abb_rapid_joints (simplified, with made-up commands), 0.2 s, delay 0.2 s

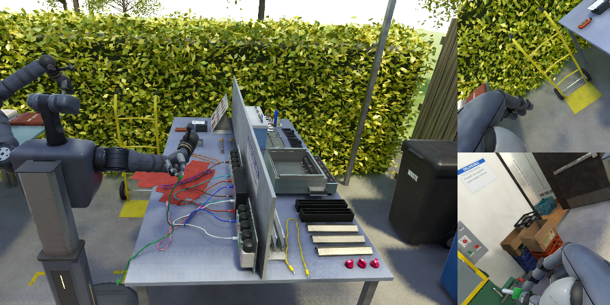R joints 54 41 73 123 -127 -74 104, -129 -519 483, -88 -32 -35, -34 94 0, 0, tips 19 40 124, 22 54 124, 7 45 63, -10 43 57, -22 42 51. L joints 129 33 -82 85 91 -99 52, 529 142 589, 0 0 -100, -100 0 0, 96, tips 15 12 123, 21 -106 124, 4 -106 125, -13 -107 122, -28 -104 102. Torso joints 760. Base. Camera -1118 -630 1081, 89 -7 -45, -6 -100 4
T_ROB_R: MoveAbsJ [54.3,40.8,72.6,122.7,-127.4,-74.5,104.2], v10, fine, tool0;
T_ROB_R: g_MoveTo 0.0;
T_ROB_R: Set_thumb [18.8,39.6,123.7];
T_ROB_R: Set_index [22.4,53.9,124.3];
T_ROB_R: Set_middle [6.6,44.6,63.4];
T_ROB_R: Set_ring [-10.4,42.7,56.9];
T_ROB_R: Set_little [-21.6,41.9,51.3];
T_ROB_L: MoveAbsJ [128.8,32.9,-82.1,85.0,90.8,-99.0,52.3], v10, fine, tool0;
T_ROB_L: g_MoveTo 96.0;
T_ROB_L: Set_thumb [15.1,12.0,123.1];
T_ROB_L: Set_index [21.1,-105.7,124.2];
T_ROB_L: Set_middle [4.0,-106.2,125.3];
T_ROB_L: Set_ring [-12.5,-106.9,121.5];
T_ROB_L: Set_little [-28.1,-104.4,102.2];
Set_torso [759.8];
Set_base [0.0,0.0,0.0];

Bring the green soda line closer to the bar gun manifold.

T_ROB_R: MoveAbsJ [58.3,29.9,75.7,126.0,-124.9,-78.5,102.9], v300, fine, tool0;
T_ROB_R: Set_thumb [15.8,44.3,122.6];
T_ROB_R: Set_index [17.0,51.0,123.9];
T_ROB_R: Set_middle [6.6,43.9,71.3];
T_ROB_R: Set_ring [-10.4,40.6,63.5];
T_ROB_R: Set_little [-21.4,39.5,57.5];
T_ROB_L: MoveAbsJ [128.8,33.0,-82.1,85.3,90.8,-98.9,52.5], v10, fine, tool0;
Set_torso [760.9];
Set_base [-0.2,0.0,0.0];
